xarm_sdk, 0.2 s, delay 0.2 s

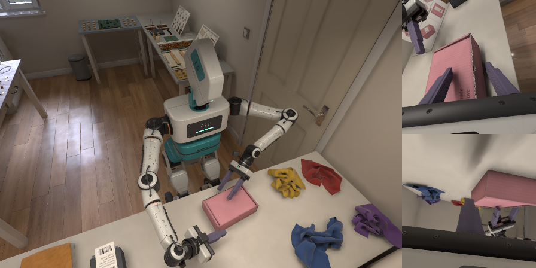R 602 -132 98, -12 87 -48, -99 -14 0, 0. L 420 -13 69, 31 -77 -56, -92 -9 -38, 79. Base. Camera 895 -398 1054, -65 32 -69, 43 90 2
right.set_servo_cartesian([601.9, -131.6, 97.8, 179.4, 61.6, -82.7])
right.set_gripper_position(0)
left.set_servo_cartesian([419.6, -13.3, 69.3, -145.9, -47.3, -110.9])
left.set_gripper_position(521)
base.move(0.0, 0.0, 0.0)

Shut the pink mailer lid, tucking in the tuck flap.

right.set_servo_cartesian([591.3, -189.6, 129.7, 179.3, 61.8, -86.1])
right.set_gripper_position(100)
left.set_servo_cartesian([419.4, -12.8, 63.7, -146.7, -47.1, -110.2])
left.set_gripper_position(519)
base.move(0.1, 0.0, 0.0)
